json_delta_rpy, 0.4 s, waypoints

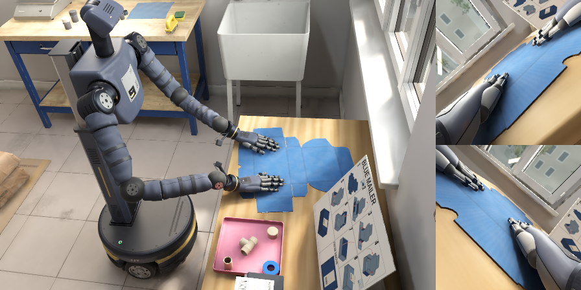R 649 -230 731, 34 12 -93, 87 33 36, 31, tips 56 104 74, 26 145 96, 4 155 99, -18 146 96, -40 122 87. L 626 -5 730, 36 -6 -93, -92 16 -37, 31, tips 55 -104 74, 27 -145 95, 5 -156 99, -17 -147 96, -39 -122 86. Base. Camera 742 -1330 1961, -16 74 -65, 99 14 -9

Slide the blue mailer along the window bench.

{"right": {"position": {"x": -45.2, "y": 34.0, "z": -10.0}, "rotation": {"roll": -0.3, "pitch": 1.6, "yaw": 1.5}, "grip": 0.29, "thumb": {"thumb_x": -0.6, "thumb_y": 0.1, "thumb_z": 0.7}, "index": {"index_x": 1.1, "index_y": -0.6, "index_z": 0.5}, "middle": {"middle_x": 2.1, "middle_y": -5.2, "middle_z": 5.7}, "ring": {"ring_x": 1.0, "ring_y": -2.8, "ring_z": 2.8}, "little": {"little_x": 0.2, "little_y": 1.1, "little_z": -3.1}}, "left": {"position": {"x": -35.3, "y": 35.4, "z": -10.0}, "rotation": {"roll": -0.2, "pitch": 1.7, "yaw": 1.7}, "grip": 0.17, "thumb": {"thumb_x": 0.0, "thumb_y": -0.4, "thumb_z": 0.2}, "index": {"index_x": -0.6, "index_y": 2.5, "index_z": 3.3}, "middle": {"middle_x": -1.0, "middle_y": 5.9, "middle_z": 6.1}, "ring": {"ring_x": -1.1, "ring_y": 3.2, "ring_z": 4.0}, "little": {"little_x": -1.6, "little_y": -1.0, "little_z": -4.0}}, "base": {"forward": -0.1, "left": 0.0, "turn_left": 0.0}}
